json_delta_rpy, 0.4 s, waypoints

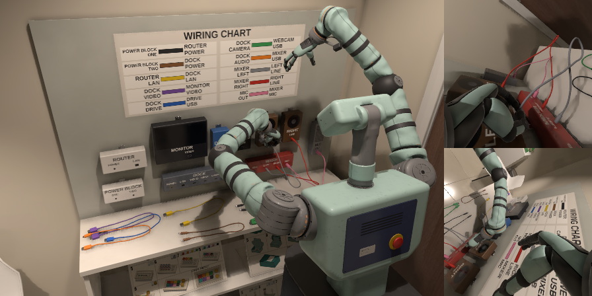R 532 -82 607, 44 -29 -85, 27 94 -18, 81, tips 13 -10 103, 18 89 104, 3 90 105. L 611 -33 233, 33 -1 -94, 1 100 0, 0, tips 16 -32 89, 16 -43 90, 6 -38 53. Base. Camera -504 613 921, 82 -31 -48, -35 -94 1

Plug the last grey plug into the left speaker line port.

{"right": {"position": {"x": 1.9, "y": 0.1, "z": -0.9}, "rotation": {"roll": 0.0, "pitch": 0.1, "yaw": 0.0}, "thumb": {"thumb_x": -0.1, "thumb_y": 0.1, "thumb_z": 0.0}, "index": {"index_x": 0.0, "index_y": -0.1, "index_z": 0.0}}, "left": {"position": {"x": 11.6, "y": 0.8, "z": -0.2}, "rotation": {"roll": 0.0, "pitch": 0.2, "yaw": 0.2}, "grip": 0.01, "thumb": {"thumb_x": 1.1, "thumb_y": -17.3, "thumb_z": -10.7}, "index": {"index_x": 3.2, "index_y": 15.1, "index_z": -10.9}, "middle": {"middle_x": 0.0, "middle_y": 0.0, "middle_z": -0.1}}, "base": {"forward": -0.1, "left": 0.0, "turn_left": 0.0}}
